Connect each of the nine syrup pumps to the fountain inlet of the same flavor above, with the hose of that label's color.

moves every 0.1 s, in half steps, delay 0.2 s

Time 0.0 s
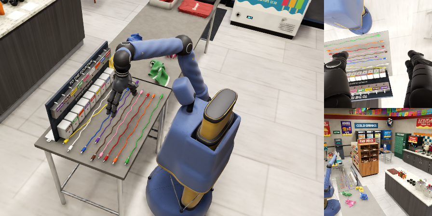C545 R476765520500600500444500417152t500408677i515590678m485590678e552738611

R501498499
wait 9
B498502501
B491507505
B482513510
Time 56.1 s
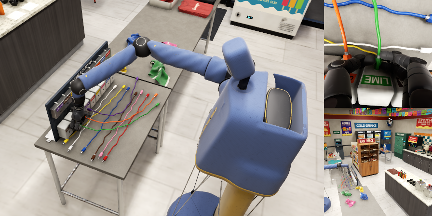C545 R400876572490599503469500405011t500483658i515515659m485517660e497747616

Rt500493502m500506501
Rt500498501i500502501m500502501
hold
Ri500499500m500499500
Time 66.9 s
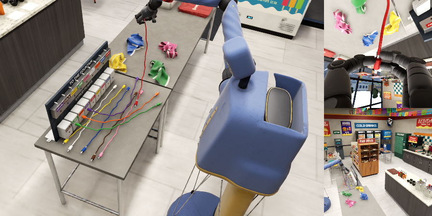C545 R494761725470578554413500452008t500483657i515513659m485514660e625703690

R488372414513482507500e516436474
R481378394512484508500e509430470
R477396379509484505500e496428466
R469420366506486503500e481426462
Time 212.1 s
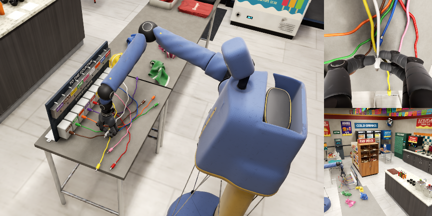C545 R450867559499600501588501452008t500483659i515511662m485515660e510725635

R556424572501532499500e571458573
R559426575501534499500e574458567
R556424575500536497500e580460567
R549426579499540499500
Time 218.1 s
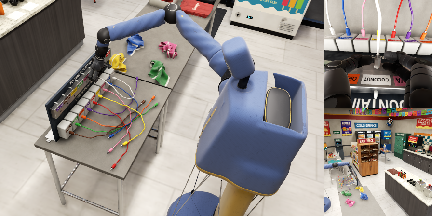C545 R420832643479597508463500407024t500476659i515523660m485522660e539718664

R503500497494500486500
R504498498494500486500
hold
hold
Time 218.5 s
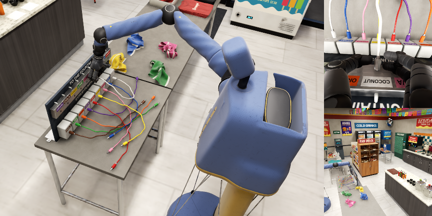C545 R421833643488599504463500407024t500476659i515522660m485522660e534718661

hold
Rt500505500i500495500m500495500
R500498497
Ri500495500m500495500
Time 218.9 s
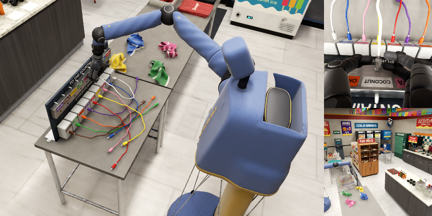C545 R421832643489599504463500407022t500477659i515521660m485521660e534718660

Rt500503500i500495500m500501500
Rt500498500i500495500m500501500
Ri500495500
Ri500495500
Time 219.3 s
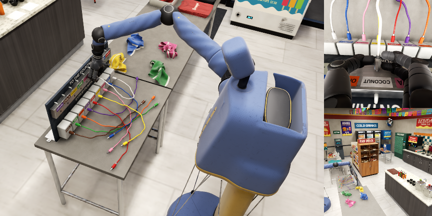C545 R421833643489599504463500407014t500481659i515515660m485519660e534718660

Rt500506497i500497498m500496498
Rt500516492i500491494m500488495
Rt500523487i500484490m500482491
Rt500518490i500486492m500486493
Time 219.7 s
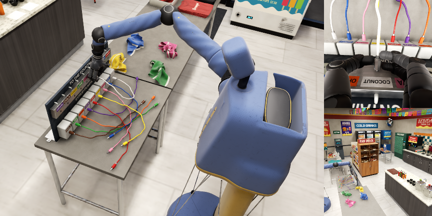C545 R421833643489599504463500407010t500482658i515512659m485517659e534718660

hold
Rt500517490m500485493
Rt500518489i500485492
Rm500484492
R499496499t500519488i500483491m500483492
R494496500m500483491
R490496502501500501500t500521486i500482489m500482490
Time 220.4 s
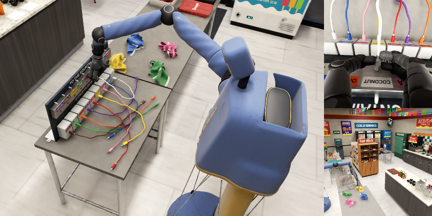C545 R421833643489599504463500407008t500484658i515513660m485517659e534718660

R483496503t500523484i500480488m500480489
R480496506502500504500
R478496506
R476496508t500523484
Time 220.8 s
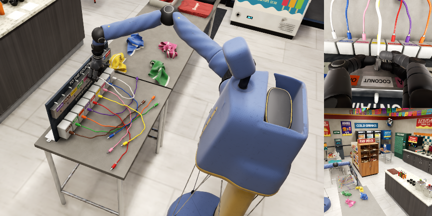C545 R420833644488599505464500407008t500484658i515512660m485516659e533719660

hold
R486500503501502501500
R486500503
hold
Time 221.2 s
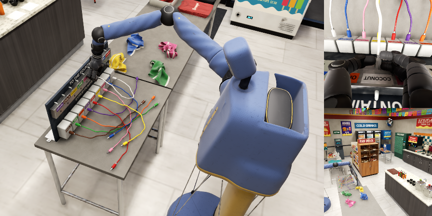C545 R419832644487599505463500407008t500484657i515512659m485516659e533719659

R490500502t500521487i500482490m500482490
R500500497t500510494i500493495m500491495
R504500496t500497500i500505500m500502500e504496501
Rt500492502i500510501m500506501
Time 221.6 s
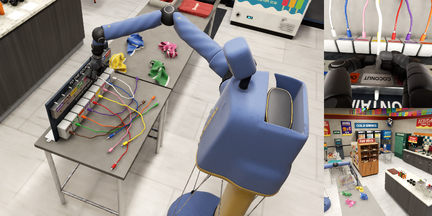C545 R419832644487599506463500407008t500484657i515512659m485516660e533719660

Rt500492502i500511502m500507501
Rt500493502i500507501m500506501
R504494496t500498500i500502500m500505500
hold
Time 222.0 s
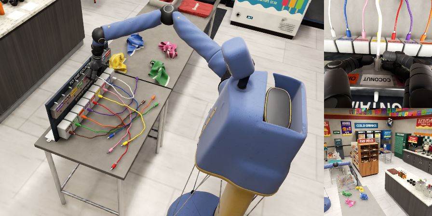C545 R419833644487599506463500407024t500476659i515523660m485522660e534718660

Rt500501500m500501500
Rt500501500m500498500
R503494497499500499500t500500501m500498500
R508478494497500494500t500499500
R518458490495500490500
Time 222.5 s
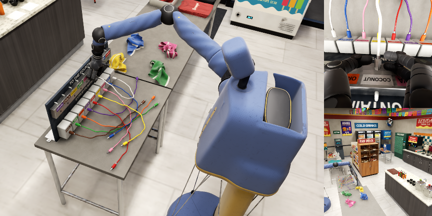C545 R420833644487599505463500407025t500476659i515523660m485524660e534718660

R529442481495498485500t500500499
R539440468494494483500e485454472
R544460442495486487500e492450476
R550486421498478493500e500468489
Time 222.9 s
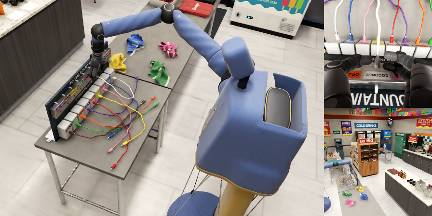C545 R424824641495600502464500407025t500475658i515523660m485523660e534710657

R557504405500474494500
R559508399500472497500
R559512396499470499500
R559514394499470499500e499500499
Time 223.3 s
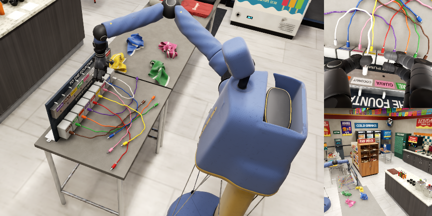C545 R435822624500600500480500402025t500475658i515523660m485523660e536705657

R558518395500470500500e493498493
R558524395500468500500e488504492
R557534399499468501500e486514492
R554542402499468501500e483532498
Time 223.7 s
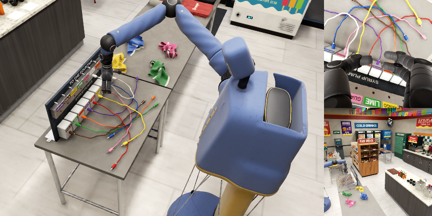C545 R448826602499600501502501400025t500475658i515523660m485523660e535704656

R552550407497466503500e480546501
R553556409497466503500e476542494
R550564412496468504500e474540489
R548566414496468504500
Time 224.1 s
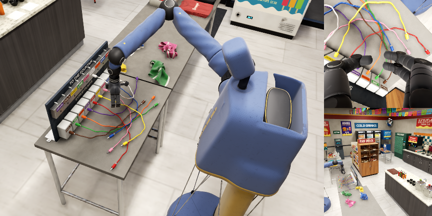C545 R459836582497600500527501404025t500475658i515523660m485523660e530710654

R549570417496468504500
R546572419496468507500
R543570425495470506500
R539560432496474504500e473544482
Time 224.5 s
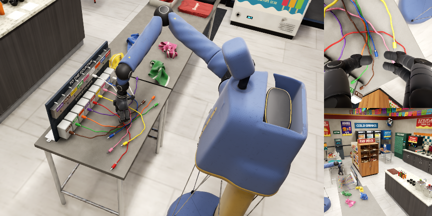C545 R470851564494600497549500413025t500475658i515523660m485523660e523720650

R530544448496480504500
R520528464497486503500
R512514481499492501500
hold
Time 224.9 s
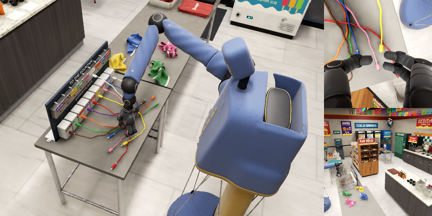C545 R477863551491599493564500423025t500475658i515523660m485523660e518727646

hold
hold
R500516500
R500538500503500497500
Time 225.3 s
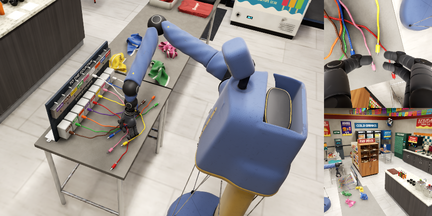C545 R478864550491599493566500425025t500475658i515523660m485523660e517728646

R500560500504500496500
R501572499504500496500e480546484
R501568499503502497500
R501554499
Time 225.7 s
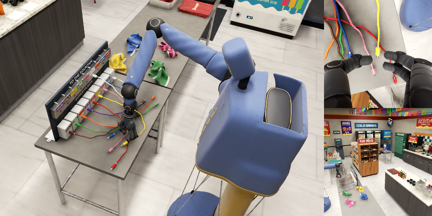C545 R478874550493600494566500425025t500475658i515523660m485523660e514736643

R501538499501500499500
R500522500
R499508501500504500500
R495502506499508501500
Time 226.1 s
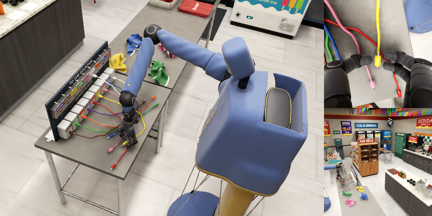C545 R478885550495600495565500424025t500475658i515523660m485523660e512742641

R492498509501508501500
R492498509501508501500
R492498509500510500500
R490498510500510500500
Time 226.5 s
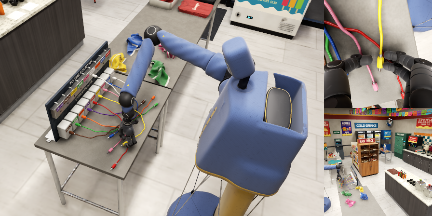C545 R476886552495600496562500421025t500475658i515523660m485523660e513743642

R490496510500510500500
R493498507500508500500
R499500501
R504504496501498501500
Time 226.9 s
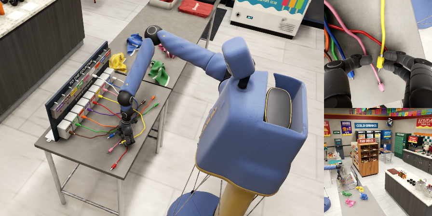C545 R474886555495600496555500417025t500475658i515523660m485523660e514744643

R505508494501496501500e493502496
R503510494
R503508497500498500500i500502501
Rt500500501i500502503
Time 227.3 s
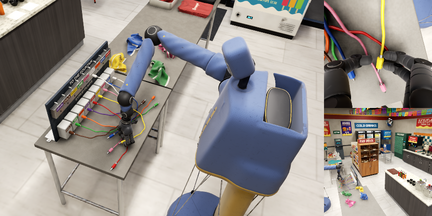C545 R474888554494600496556500417024t500475658i515521658m485523660e513744642

Ri500503503
hold
Ri500503504
Rt500505501i500498503m500495500
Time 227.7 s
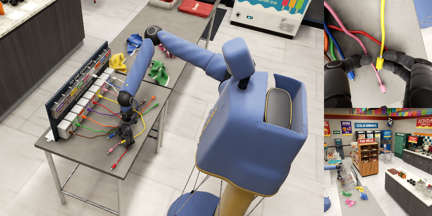C545 R474888554494600496556500417024t500475658i515522658m485523660e513744642

Ri500497502
Rt500505500m500495500
Rt500504500i500502501m500501500
Rt500499500i500501501m500499500
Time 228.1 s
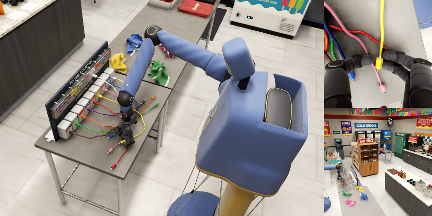C545 R474887554495600496556500417019t500479659i515521659m485519660e513743642

Rt500501498i500498500m500497499
hold
Rt500502499
Ri500497501m500498499
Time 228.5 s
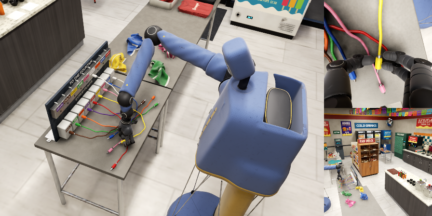C545 R474888554495600496557500418017t500480657i515521658m485518660e513744642

Rt500503500m500498499
Rt500503499i500496500m500497499
Rt500503499m500497499
Rt500504499i500496500m500496499
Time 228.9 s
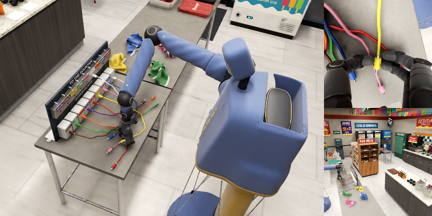C545 R474888554495600496556500417014t500481657i515520658m485517659e513744642

Rt500504499i500496500
Ri500495500m500496498
Rt500505498m500495498
Ri500495500m500494498
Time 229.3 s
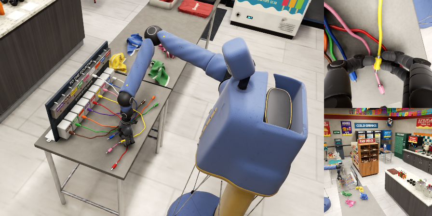C545 R474888554495600496556500417012t500483657i515518657m485516659e513744642

Rt500506498
Ri500496500m500493498
Rt500507497i500495499m500492497
R501506499t500508496
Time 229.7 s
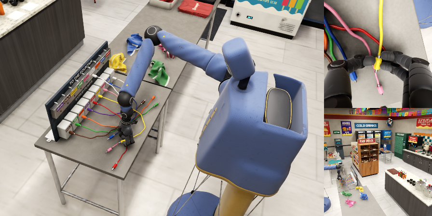C545 R474888554494600496557500418010t500483657i515515657m485516659e513744642

Ri500495499m500491496
Rt500509496i500494499
Rm500490496
Rt500510495
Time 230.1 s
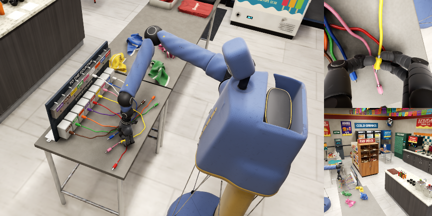C545 R474888554494600496557500418009t500483657i515515657m485516659e513744642

Ri500493498m500489495
R504490501501500499500t500511494
R506466503503500497500
R507432504503502494500t500513493i500492497m500487494
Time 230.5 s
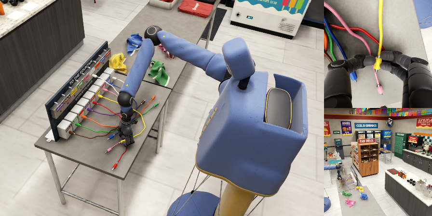C545 R475888554494600496556500417009t500484657i515514657m485516660e513743642

R509400505504504493500e509430503
R500384508504512493500e511418503
R488380510504520496500t500515491i500490495m500485493e516422504
R475380515503526497500e523428511
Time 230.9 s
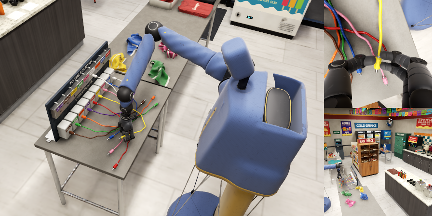C545 R476872556498600499554500416008t500484658i515513658m485516660e515730643

R468382519501532499500e526434511
R455386524500536500500t500516490i500489495m500484492e526440511
R443394529500538500500e523448508
R429408535500540503500t500517490i500488494m500483492e517458502
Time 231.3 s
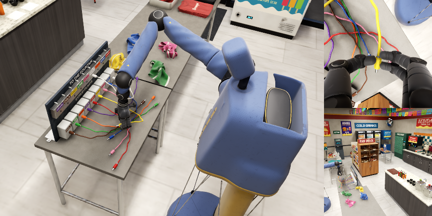C545 R470847560499600500536500407008t500484658i515513659m485515660e521714646

R419420539499540504500t500518489m500483491
R411436545500538506500
R401450550502538507500t500519487i500487492m500482490
R397468551502536507500e484498482
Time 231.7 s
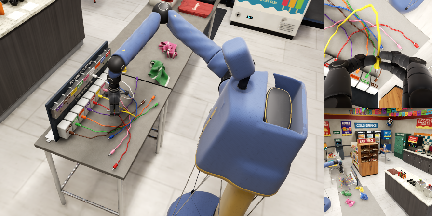C545 R453828568497600499507499400007t500484659i515513659m485515661e524707646

R394480551503534508500e478502477
R394498548503528508500t500520487i500486492m500480490e469516471
R395520544503520508500e462532467
R406538538503512506500t500521486i500485491m500480489e459540464
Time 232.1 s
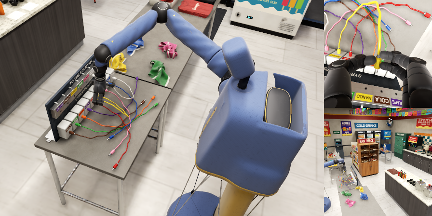C545 R431822580493600501481500402007t500484659i515513659m485515661e519707641

R420548529e461544466
R438538522t500522485i500484491m500479488e467536468
R455520515502500504500e475526477
R476506505t500523484i500483490m500478487e485516486
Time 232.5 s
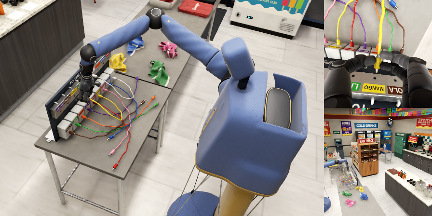C545 R411830588491600502473500404007t500484659i515513659m485515661e511715634

R494500500e493508493
Rt500524483m500477486
R501498499
Rt500525482i500482489m500476486
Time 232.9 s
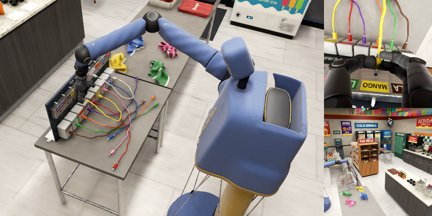C545 R406832590490599503473500404007t500484659i515513660m485515661e510715632

hold
hold
Ri500481488m500475485
hold
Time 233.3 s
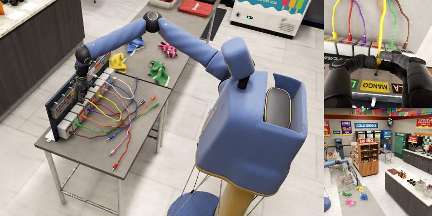C545 R406832590489599503473500404007t500484659i515513660m485515661e510715632

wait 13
R496496499500504494500
R489494500498508490500
R487494499
R493496499
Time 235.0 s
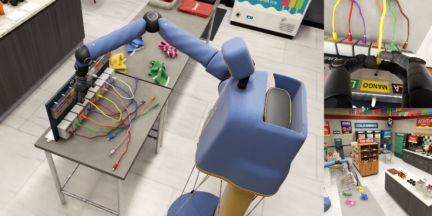C545 R405832590492600503471500404007t500484659i515512660m485515661e508716629

R496496502
R494496503
R493496502
hold
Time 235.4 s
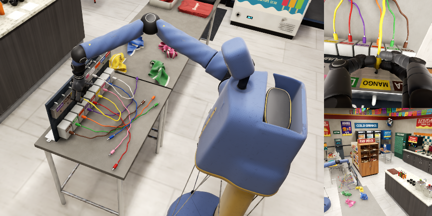C545 R404832590494600502470500405007t500484659i515512660m485515661e507717628

hold
hold
R499496499
R503496497
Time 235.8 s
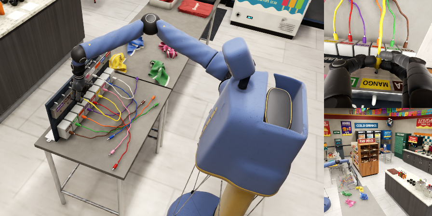C545 R404832590494600502470500405007t500484659i515512660m485515661e507717627

R508496497
R513496495
R511496494
hold
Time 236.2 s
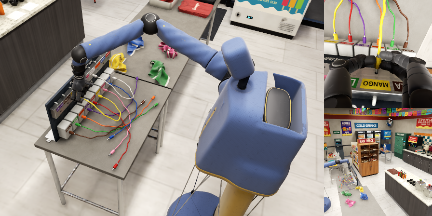C545 R405832590494600502470500405007t500484659i515512660m485515661e508716629

hold
hold
hold
R499496499500502500500
R497492500
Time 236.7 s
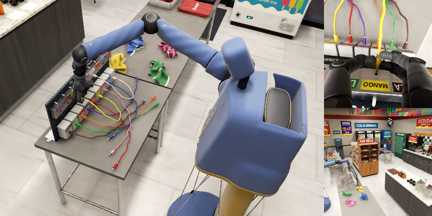C545 R405832590494600502470500405007t500484659i515512660m485515661e508716629

R497494500
R494496500
R494498500
R494496500
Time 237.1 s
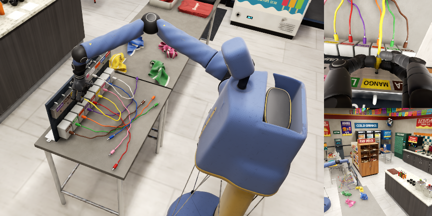C545 R405831590494600502469500405007t500484659i515512660m485515661e508716628

hold
hold
hold
R499498499
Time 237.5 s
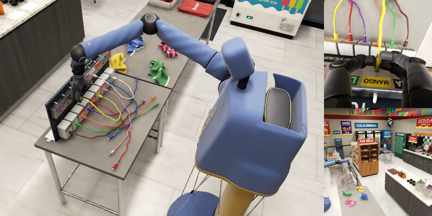C545 R403831591494600502469500405007t500484659i515512660m485515661e507716628

R494498500
R492496500
R492496500
hold
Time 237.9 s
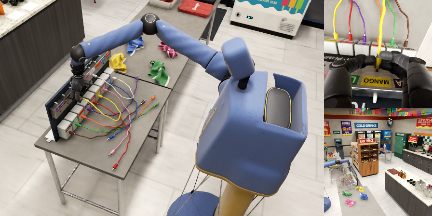C545 R403831591494600502469500405007t500484659i515512660m485515661e507717627

hold
hold
hold
hold
